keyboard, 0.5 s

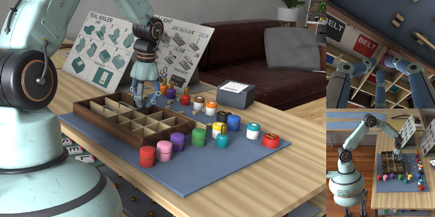R -38 457 1218, -2 100 0, 72 1 -69, 19, tips 0 -18 147, 15 9 147, -15 8 147. Base. Camera 518, 2 36 93, 100 -6 0

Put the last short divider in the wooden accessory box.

> d52 r24 s18 q25 j1 z3 middle -1 1 0
